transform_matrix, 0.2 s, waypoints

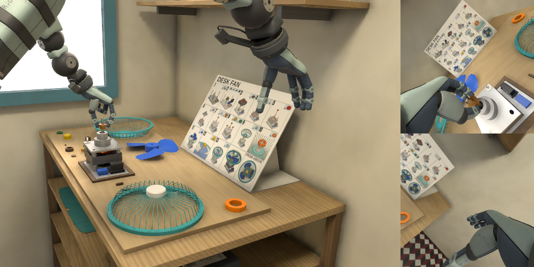R 620 -261 312, 0 0 -100, 100 0 0, 81, tips 13 -10 103, 18 89 104, 3 90 105, -11 90 102. L 444 297 151, -2 -2 -100, -100 0 2, 16, tips 14 -24 104, 20 -54 105, 5 -52 105, -9 -36 46. Base. Camera 122 -782 469, 50 81 -30, 86 -52 4
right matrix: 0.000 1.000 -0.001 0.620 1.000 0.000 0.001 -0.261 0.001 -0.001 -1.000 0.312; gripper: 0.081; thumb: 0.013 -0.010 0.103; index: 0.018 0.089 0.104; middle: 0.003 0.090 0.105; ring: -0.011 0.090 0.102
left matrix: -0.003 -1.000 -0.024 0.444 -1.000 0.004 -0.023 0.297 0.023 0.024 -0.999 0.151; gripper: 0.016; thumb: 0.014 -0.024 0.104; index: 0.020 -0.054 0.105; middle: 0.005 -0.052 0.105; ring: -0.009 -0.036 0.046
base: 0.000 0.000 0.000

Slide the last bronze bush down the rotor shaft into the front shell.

right matrix: 0.000 1.000 -0.001 0.620 1.000 0.000 0.000 -0.261 0.000 -0.001 -1.000 0.312
left matrix: -0.003 -1.000 -0.023 0.442 -1.000 0.003 -0.022 0.297 0.022 0.023 -0.999 0.151; gripper: 0.002; thumb: 0.014 -0.032 0.102; index: 0.019 -0.049 0.104; middle: 0.005 -0.049 0.104; ring: -0.008 -0.035 0.047
